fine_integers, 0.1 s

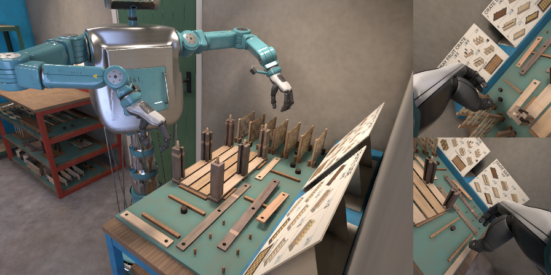R 478 -102 279, 0 0 -100, 82 58 0, 50, tips 15 14 125, 21 79 126, 4 79 126. L 426 483 291, -1 -1 -100, -98 -19 1, 29, tips 15 -24 125, 24 -68 126, 6 -68 125. Base. Camera 1197 -357 655, -77 48 -43, 52 86 2
47799,-10163,27937,-14404,-27859,2,4997,1505,1396,12470,2091,7889,12557,448,7898,12578,42591,48296,29052,24202,-19902,-14,2854,1539,-2441,12454,2391,-6760,12572,590,-6831,12541,0,0,0

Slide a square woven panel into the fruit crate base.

47793,-10153,27945,-14406,-27862,11,4975,1490,1419,12468,2087,7908,12558,451,7903,12574,43154,53388,26847,24808,-19334,3,2307,1537,-2726,12404,2391,-6605,12523,591,-6613,12492,1,-4,2
